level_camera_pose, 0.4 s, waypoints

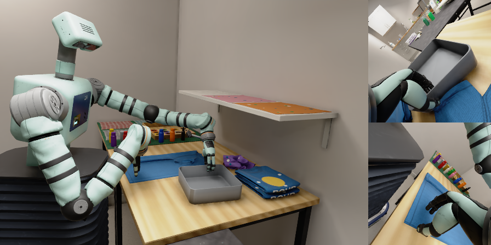R -178 416 927, 0 100 0, -16 0 99, 35, tips 12 16 105, 18 63 106, 3 63 105. L 119 412 984, 0 100 0, -26 0 97, 19, tips 13 -24 105, 18 -55 105, 3 -55 105. Base. Camera 1242, 1 22 98, 100 -4 0
R455604482500600500484500599035t500500500i500500500m500500500 L530603496500600500474500597019t500500500i500500500m500500500 B500500500

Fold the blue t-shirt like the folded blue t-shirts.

Rm500499500 L530603496500600500474500597002t500491500i500509500m500509500
